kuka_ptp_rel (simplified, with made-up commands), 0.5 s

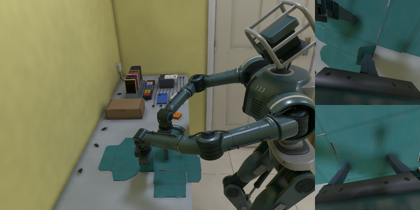R joints 76 15 -93 71 79 -80 58, 519 -48 15, 1 0 -100, 1 100 0, 109. L joints 82 18 -97 50 108 -68 28, 607 93 51, 2 -34 -94, 0 94 -34, 0. Torso joints 375. Base. Camera 446 1042 874, 8 -88 -48, -100 -6 -7

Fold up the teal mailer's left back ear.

R: PTP_REL {A1 -0.02, A2 -0.06, A3 0.00, A4 -0.12, A5 0.01, A6 0.00, A7 -0.06}
R: GRIP(110.0)
L: PTP_REL {A1 -1.09, A2 -12.65, A3 -5.77, A4 -11.34, A5 -6.88, A6 -3.34, A7 4.51}
